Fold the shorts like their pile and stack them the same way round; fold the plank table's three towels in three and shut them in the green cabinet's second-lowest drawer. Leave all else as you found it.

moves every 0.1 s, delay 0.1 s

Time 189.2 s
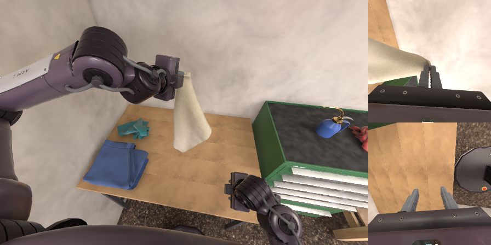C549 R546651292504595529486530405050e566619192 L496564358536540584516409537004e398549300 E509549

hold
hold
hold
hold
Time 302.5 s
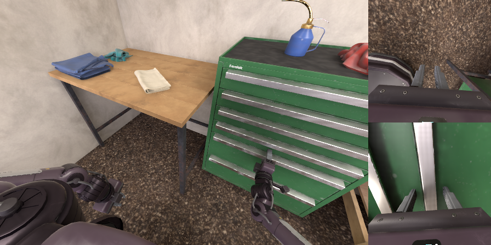C541 R605652361547500588500600500060e588612238 L430671310509598517528481594022e378552264 E529541

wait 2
R500499499500500500460
R500499499500500500460
R500499499500500500460
hold
R500499499501500500460
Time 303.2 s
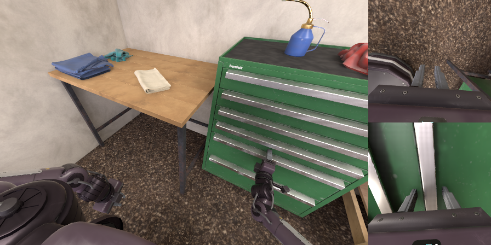C541 R605652361547500588500600500049e589612238 L429671310509598517528481594022e378552264 E529541

R500499499501500500460
R500500499500500500472
hold
hold
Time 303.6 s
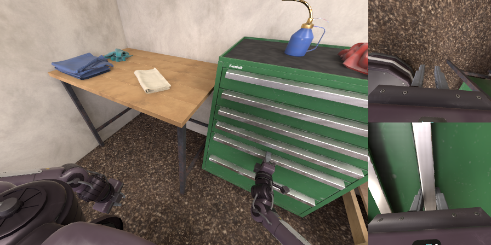C541 R605652361547500588500600500024e588612238 L429671310509598517528481594022e378552264 E529541

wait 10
R500497499
R500496499
hold
hold
R500496498
R498496496
R497496494e505497499
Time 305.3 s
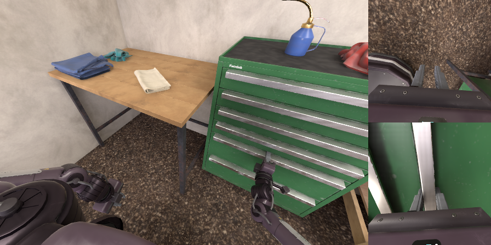C541 R605652360547500588500600500024e588612237 L429671310509598517528481594022e377551263 E529541

R496496493
R496496492
R495496490
R494496489
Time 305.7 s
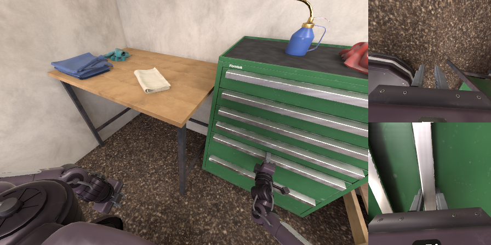C541 R604652359547500588500600500024e589612237 L429671310509598517528481594022e377551263 E529541

R494496489
R495496490
R496496492
R497496493
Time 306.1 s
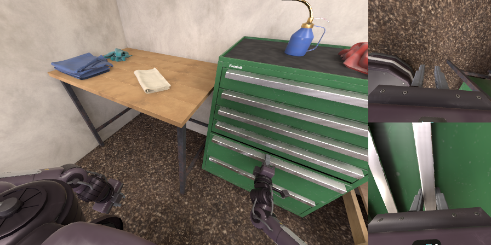C541 R602652356547500588500600500024e590612235 L429671310509598517528481594022e377551263 E529541

R498496493
R498496494
hold
hold
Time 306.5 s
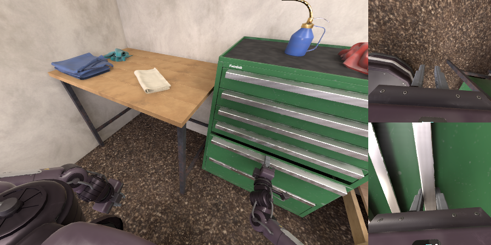C541 R601652354547500588500600500024e591613233 L429671310509598517528481594022e377551263 E529541

hold
R499496497
R497496493
R494496488
R492496483
R490496480
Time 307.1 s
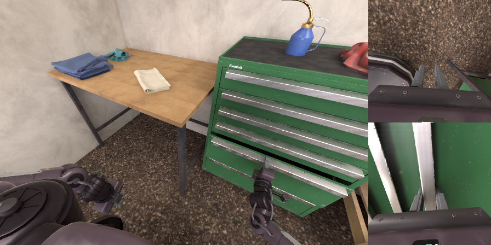C541 R600652351547500588500600500024e592613231 L429671310509598517528481594022e377551263 E529541

R489496477
R488496476501500500500
R488496476
R489496476
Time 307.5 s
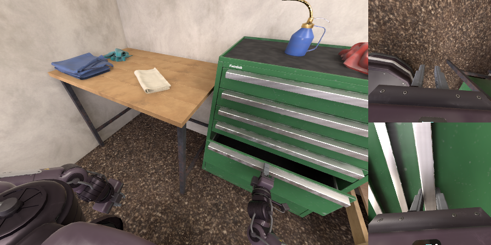C541 R595652342547500588500600500024e594614225 L429671310509598517528481594022e377551263 E529541

R489497476
R488497476
R488497475501500499500
R489497475
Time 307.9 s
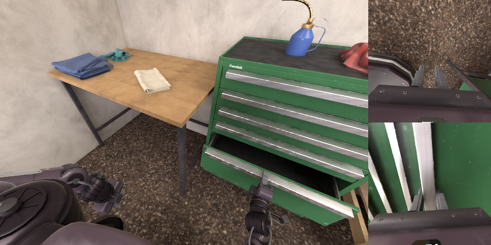C541 R590652332547500588500600500024e595615220 L429671310509598517528481594022e377551264 E529541

R489497475
R489497475
R489497475
R489498475
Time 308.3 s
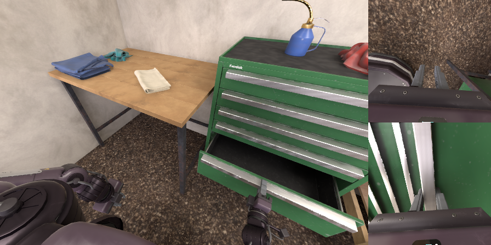C541 R584652322547500588500600500024e594616214 L429671310509598517528481594022e378551264 E529541

R489498475502501499500
R489498474
R489499474
R490499476
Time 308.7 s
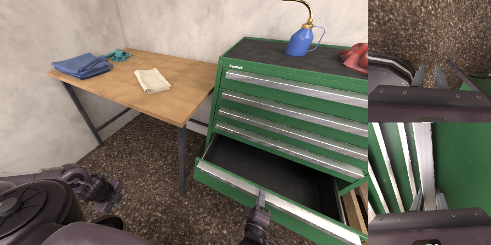C541 R578652312547499588500600501024e593618209 L430671310509598517528481594022e378552264 E529541

R491499478
R493499482
R495499485
R498500490500500500500
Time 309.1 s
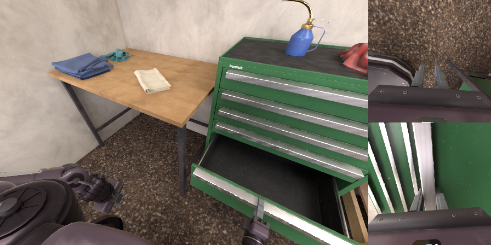C541 R574652304547499588501600501024e590620202 L430671310509598517528481594022e378552264 E529541

R500500494
hold
hold
R501500495
R500500493500501500500
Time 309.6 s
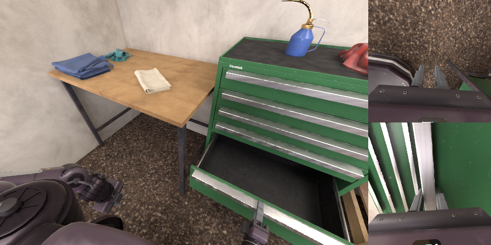C541 R573652302547499588501600501024e590620200 L430671310509598517528481594022e378552264 E529541

R498500492500502500500
R498500492
R498500492500502500500
R498500492500503500500
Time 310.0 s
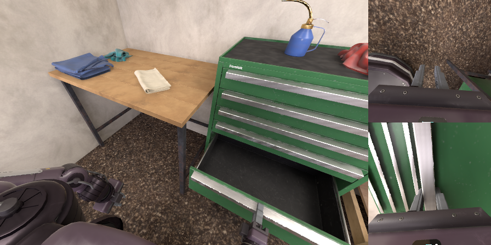C541 R572652300548499588501600501024e588621198 L430671310509598517528481594022e378552264 E529541

R497500492
R497500492
R497500492
R497500492501500499500
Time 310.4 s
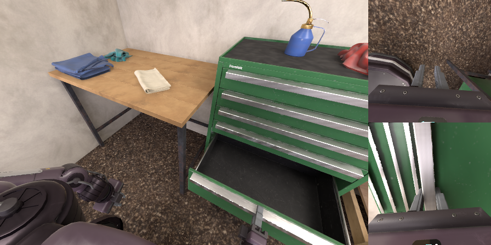C541 R571652298550499587500600501024e585622195 L430671310509598517528481594022e378552264 E529541

R497500492
R497500493
R497500493
R496500492
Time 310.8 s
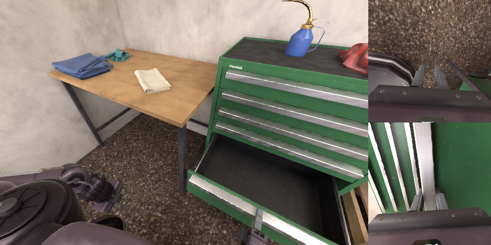C541 R570652296550498587501600501024e584622194 L430671310509598517528481594022e378552264 E529541

R496500492
R496500493
R496500493
R496500492
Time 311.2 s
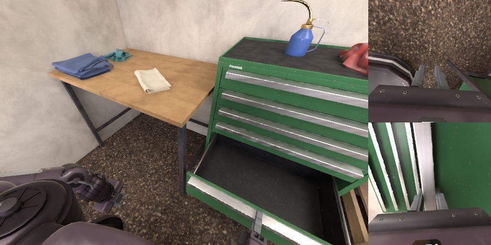C541 R568652294550498587501600502024e583622191 L430671310509598517528481594022e378552264 E529541

R496500492500499500500
R496500493
R496500493
R496500493
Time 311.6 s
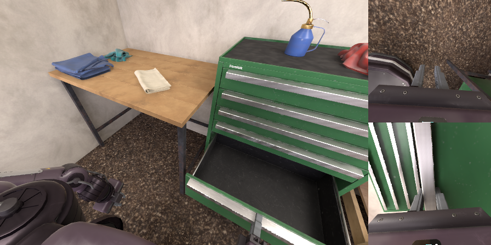C541 R567652291550498587501600502024e582622190 L430671310509598517528481594022e378552264 E529541

R496500492
R496500493
R496500493500500500500
R495500493
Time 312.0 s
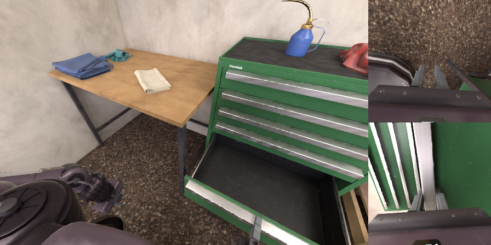C541 R566652289550498587501600502024e581622188 L430671310509598517528481594022e378552264 E529541

R495500492
R495500492
R495500493
R496500493
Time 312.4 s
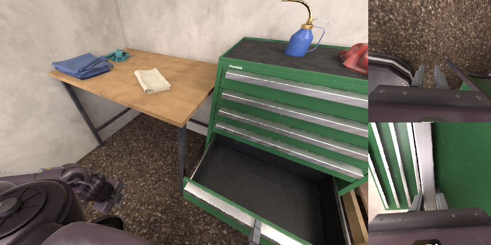C541 R565652287550498587501600502024e580622185 L430671310509598517528481594022e378552264 E529541

R495500493
R495500493
R495500493
R495500493
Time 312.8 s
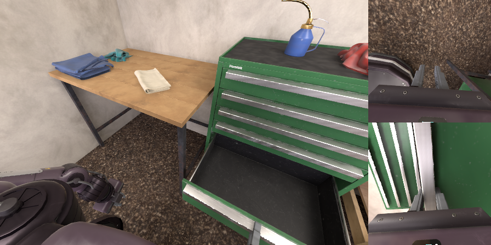C541 R563652285550498587501600502024e579622183 L430671310509598517528481594022e378552265 E529541

R495500493500499500500
R495500493
R495500494
hold
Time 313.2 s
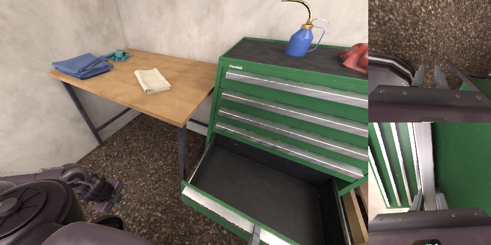C541 R562652283550498587501600502024e578622182 L430671310509598517528481594022e378552265 E529541

hold
hold
R498500498500499500531e496500495
hold
hold
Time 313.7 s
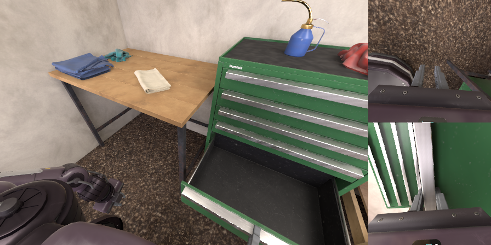C541 R562652283550498587501600502024e577622181 L430671311509598517528481594022e378552265 E529541

hold
hold
hold
hold
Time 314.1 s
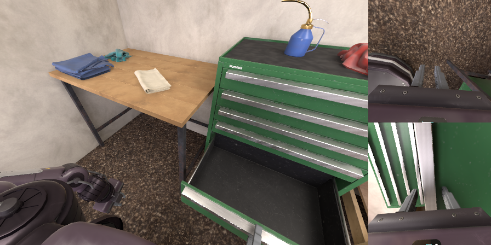C541 R562652283550498587501600502055e577622180 L430671311509598517528481594022e378552265 E529541

R499500499500500500500
hold
hold
R499500496500499500500
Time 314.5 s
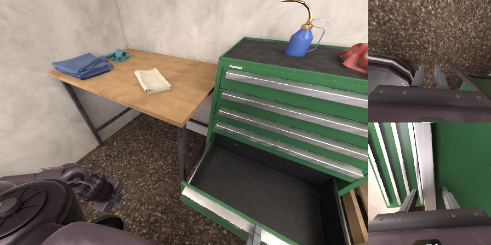C541 R562652282550498587501600502055e577622180 L430671311509598517528481594022e378552265 E529541

R498500489500497500500e501494486
R497500484500495500500e502489478
R496500481500494500500e503487478
R496499482500495500500e503487479
